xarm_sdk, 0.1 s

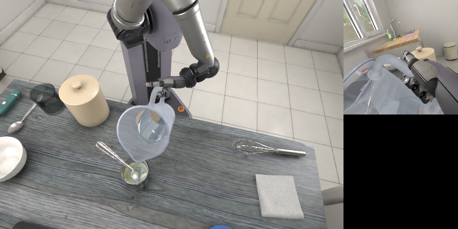R 383 -216 208, 52 -78 -34, -82 -57 5, 0, tips 46 84 66, 19 35 49, 5 37 44, -10 36 42. Camera 678 -364 684, -43 30 -85, 52 85 4
arm.set_servo_cartesian([383.0, -215.7, 207.5, 172.1, -69.9, -47.8])
arm.set_gripper_position(0)
arm.move_thumb(45.9, 84.2, 65.7)
arm.move_index(19.3, 35.2, 49.4)
arm.move_middle(4.7, 36.7, 44.1)
arm.move_ring(-10.2, 35.7, 42.2)

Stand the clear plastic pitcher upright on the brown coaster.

arm.set_servo_cartesian([382.4, -215.2, 209.1, 172.1, -69.9, -47.9])
arm.move_thumb(46.4, 83.9, 66.0)
arm.move_index(19.0, 36.7, 48.1)
arm.move_middle(4.5, 40.0, 44.1)
arm.move_ring(-10.5, 37.9, 40.5)
